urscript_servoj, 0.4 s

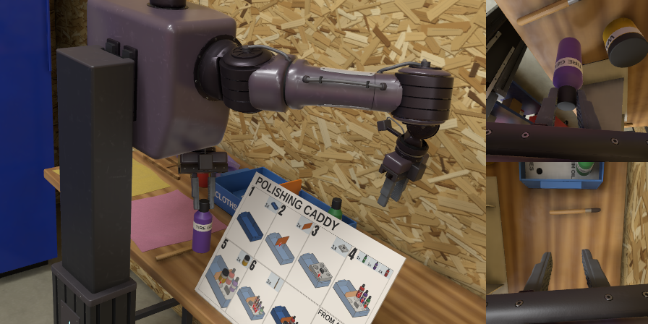R joints 103 65 -112 99 -72 14 34, 472 -312 222, 0 21 -98, 100 0 0, 40. L joints 76 32 -110 136 -51 -18 63, 170 -15 161, -23 -41 -88, 87 -48 0, 24. Torso joints 881. Base. Camera -707 -1033 846, 64 66 -39, 74 -67 8
servoj([1.7967, 1.1358, -1.9593, 1.7320, -1.2548, 0.2379, 0.5992]) # right
rq_move(163) # right
servoj([1.3305, 0.5633, -1.9242, 2.3808, -0.8827, -0.3099, 1.1031]) # left
rq_move(200) # left
set_torso([0.881])
set_base([0.000, 0.000, 0.0000])

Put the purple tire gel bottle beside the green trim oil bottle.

servoj([1.7963, 1.1370, -1.9598, 1.7315, -1.2545, 0.2378, 0.5976]) # right
servoj([1.4010, 0.7741, -1.8391, 2.4240, -0.9030, -0.2508, 1.2528]) # left
rq_move(255) # left
